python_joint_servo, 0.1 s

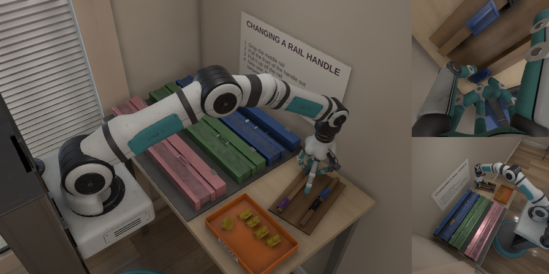R joints 15 64 58 3 60 -120, 733 -165 -6, -2 5 -100, -23 97 6, 33, tips 0 -25 147, 113 -37 129, 14 20 147, -14 20 147, 21 7 106. Torso joints 749. Base. Camera -37 -654 942, 41 60 -68, 81 -58 -3
arm.servo_j([0.259, 1.114, 1.008, 0.055, 1.050, -2.094])
arm.gripper.move(0.033)
arm.move_thumb(0.000, -0.025, 0.147)
arm.move_index(0.113, -0.037, 0.129)
arm.move_middle(0.014, 0.020, 0.147)
arm.move_ring(-0.014, 0.020, 0.147)
arm.move_little(0.021, 0.007, 0.106)
torso.move(0.749)
base.move(0.000, 0.000, 0.000)

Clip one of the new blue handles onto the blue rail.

arm.gripper.move(0.025)
arm.move_thumb(0.000, -0.019, 0.147)
arm.move_index(0.113, -0.037, 0.130)
arm.move_middle(0.012, 0.017, 0.147)
arm.move_ring(-0.012, 0.017, 0.147)
arm.move_little(0.021, 0.007, 0.103)
